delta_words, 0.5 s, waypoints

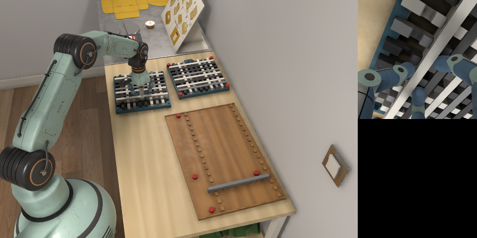R -171 1028 1142, 1 100 0, -16 0 99, 33, tips 0 -12 147, 26 16 146, -26 17 147. Base. Camera 1073, 0 72 69, 100 0 0

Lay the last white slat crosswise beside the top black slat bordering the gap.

R right 0 open 8t500498500i503501502m496501502 B500500500
